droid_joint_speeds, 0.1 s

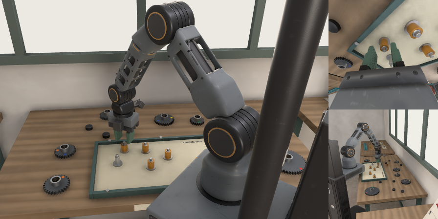R joints 8 39 110 1 32 68, 485 -56 70, 0 1 -100, -97 -24 0, 36. Torso joints 579. Base. Camera -138 577 710, 50 -70 -51, -81 -59 2

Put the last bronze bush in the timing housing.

[0.32, 0.28, -0.59, -0.01, 0.31, -0.31, 0.57, -0.001, 0.000, 0.000, 0.00]
